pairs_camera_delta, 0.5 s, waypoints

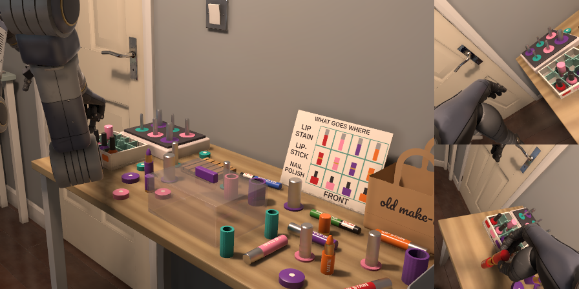R -345 -33 1357, -2 94 33, 24 -32 92, 16, tips 15 31 124, 24 62 125, 6 61 125, -10 43 56, -22 42 51. L -499 -176 1520, -2 94 33, -70 22 -68, 96, tips 15 12 123, 21 -106 124, 4 -106 125, -13 -107 122, -28 -104 102. Base. Camera 539, 2 -94 -33

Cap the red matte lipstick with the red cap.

R: position x=+2 y=+32 z=+11 rotation rx=+0.1 ry=+0.0 rz=+0.0 grip=-15 thumb thumb_x=+1 thumb_y=+12 thumb_z=-3 index index_x=-1 index_y=-7 index_z=-2 middle middle_x=+0 middle_y=-6 middle_z=-2 ring ring_x=+0 ring_y=-1 ring_z=+0 little little_x=+0 little_y=+0 little_z=+0 | L: position x=+0 y=+0 z=+0
